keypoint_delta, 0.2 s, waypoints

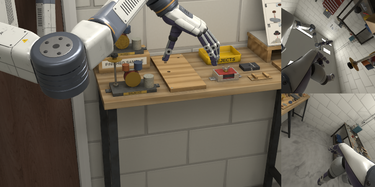R 114 415 994, 0 100 0, 100 0 -10, 96, tips 15 -12 123, 21 106 124, 4 106 125, -13 107 122, -28 104 102. L -185 563 1497, 97 -24 5, -1 17 99, 25, tips 15 -19 124, 15 -75 126, 6 -44 74, -10 -40 66, -21 -39 59. Base. Camera 757, -1 46 89, 100 2 0

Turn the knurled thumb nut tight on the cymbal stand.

done
